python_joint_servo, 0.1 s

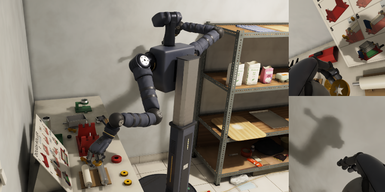R joints 17 112 -7 112 101 -57 22, 457 -438 448, 0 0 -100, 100 0 0, 96, tips 15 -12 123, 21 106 124, 4 106 125, -13 107 122, -28 104 102. L joints -40 10 106 92 41 -72 -5, -167 701 151, 0 0 -100, 0 -100 0, 39, tips 15 -20 124, 24 -74 125, 6 -74 125, -10 -41 57, -22 -41 51. Torso joints 801. Base. Camera -1157 1358 961, 67 -64 -37, -68 -73 4
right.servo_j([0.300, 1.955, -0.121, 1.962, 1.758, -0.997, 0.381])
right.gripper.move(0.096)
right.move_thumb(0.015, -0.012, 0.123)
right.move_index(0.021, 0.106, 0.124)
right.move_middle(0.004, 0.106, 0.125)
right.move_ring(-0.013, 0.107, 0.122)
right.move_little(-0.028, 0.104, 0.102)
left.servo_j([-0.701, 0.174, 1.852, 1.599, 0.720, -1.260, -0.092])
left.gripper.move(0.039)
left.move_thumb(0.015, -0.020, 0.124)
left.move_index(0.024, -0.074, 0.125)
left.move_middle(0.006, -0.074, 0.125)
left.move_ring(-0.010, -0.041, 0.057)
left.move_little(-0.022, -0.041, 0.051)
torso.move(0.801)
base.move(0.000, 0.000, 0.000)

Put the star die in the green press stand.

right.servo_j([0.304, 1.955, -0.124, 1.965, 1.758, -0.997, 0.382])
left.servo_j([-0.692, 0.164, 1.833, 1.653, 0.725, -1.286, -0.081])
left.gripper.move(0.024)
left.move_thumb(0.016, -0.039, 0.120)
left.move_index(0.023, -0.063, 0.123)
left.move_middle(0.005, -0.064, 0.122)
left.move_ring(-0.010, -0.043, 0.056)
left.move_little(-0.021, -0.041, 0.051)
